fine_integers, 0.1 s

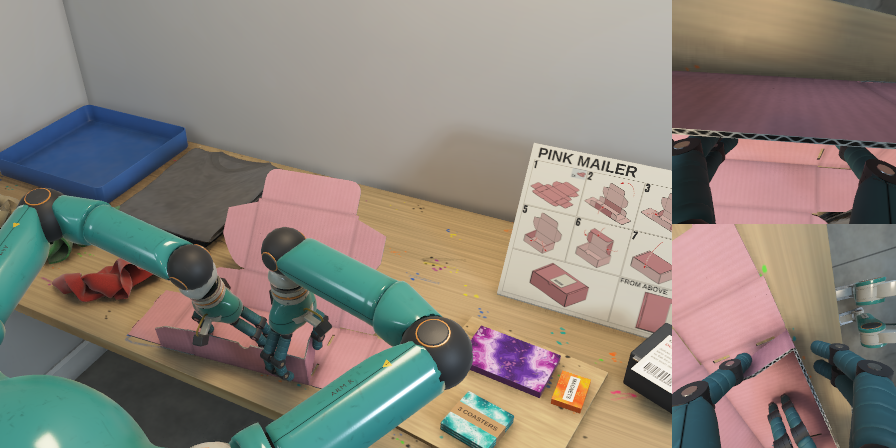R 476 -116 53, 4 0 -100, -97 23 -4, 66, tips 0 -44 146, 12 37 146, -12 40 145. L 504 38 21, 37 1 -93, -11 99 -4, 103, tips 0 61 146, 12 -60 147, -12 -59 147. Base. Camera -271 -629 954, 71 41 -57, 47 -88 -4
47622,-11581,5303,-19284,24437,-441,6606,0,-4450,14566,1152,3686,14600,-1152,4046,14515,50413,3753,2139,-1648,27620,-238,10335,0,6088,14556,1152,-5974,14715,-1152,-5940,14670,0,0,0

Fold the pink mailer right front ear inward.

47976,-12777,5497,-17894,25199,-504,6250,0,-4072,14566,1152,3814,14655,-1151,3885,14647,50424,3818,777,-1630,27737,-121,10454,0,5975,14559,1151,-6321,14731,-1151,-5922,14663,-10,6,1
